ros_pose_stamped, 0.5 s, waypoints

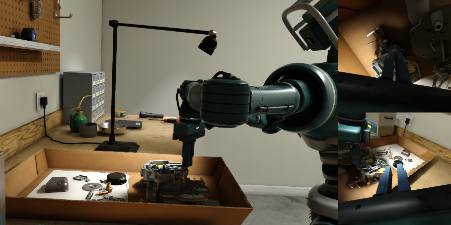R 408 223 176, 6 98 -21, 91 3 42, 12. L 290 346 91, 0 0 -100, -18 98 0, 6. Camera -231 1007 368, 67 -73 -16, -73 -68 6
right_pose: {position: {x: 0.4084, y: 0.2230, z: 0.1761}, orientation: {x: -0.436, y: -0.644, z: -0.541, w: 0.320}}
right_gripper: {position: 0.0123}
left_pose: {position: {x: 0.2903, y: 0.3465, z: 0.0913}, orientation: {x: 0.089, y: -0.996, z: -0.002, w: 0.000}}
left_gripper: {position: 0.0062}

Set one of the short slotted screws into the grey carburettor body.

right_pose: {position: {x: 0.4087, y: 0.2231, z: 0.1762}, orientation: {x: -0.436, y: -0.644, z: -0.541, w: 0.320}}
left_pose: {position: {x: 0.2910, y: 0.3458, z: 0.0903}, orientation: {x: -0.421, y: -0.907, z: -0.002, w: 0.000}}
left_gripper: {position: 0.0040}
